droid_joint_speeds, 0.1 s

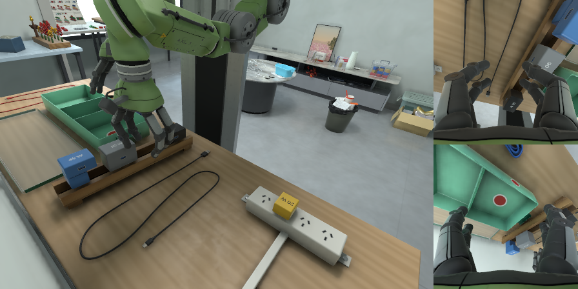R joints -1 -57 40 129 143 118 40, 295 -182 133, 28 5 -96, -19 98 0, 126, tips 18 -74 147, 18 74 147, -18 74 147, -18 -74 147. L joints -23 -5 61 50 130 134 -123, 495 24 121, 0 1 -100, -11 -99 -1, 55, tips 18 35 147, 18 -35 147, -18 -35 146, -18 35 147. Torso joints 748. Base. Camera 855 276 416, -80 -20 -57, -28 96 6

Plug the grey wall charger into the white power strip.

[0.00, 0.00, 0.00, 0.00, 0.00, 0.00, 0.00, 0.00, 0.000, 0.000, 0.000, 0.000, 0.000, 0.000, 0.000, 0.000, 0.000, 0.000, 0.000, 0.000, -0.36, 0.34, -0.20, -0.22, 0.17, -0.21, -0.29, 0.57, 0.000, 0.000, 0.000, 0.000, 0.000, 0.000, 0.000, 0.000, 0.000, 0.000, 0.000, 0.000, 0.000, 0.000, 0.000, 0.00]
